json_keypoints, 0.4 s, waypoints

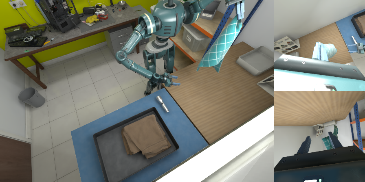R 460 -141 168, 29 88 -38, -95 32 1, 60. L 507 108 637, 64 -1 -77, -45 -82 -36, 2. Base. Camera 908 -689 1021, -50 21 -84, 44 90 -4
{"right": {"points": [425.6, -246.4, 213.0, 498.5, -153.5, 167.5, 422.5, -128.1, 168.2]}, "left": {"points": [430.1, 109.4, 728.9, 502.4, 99.2, 633.0, 512.2, 117.1, 641.0]}, "base": [0.0, 0.0, 0.000]}

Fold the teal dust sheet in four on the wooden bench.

{"right": {"points": [429.4, -252.8, 220.2, 499.7, -157.4, 175.8, 423.0, -134.2, 176.6]}, "left": {"points": [434.5, 115.9, 734.5, 490.1, 91.7, 630.5, 499.9, 109.3, 633.6]}}
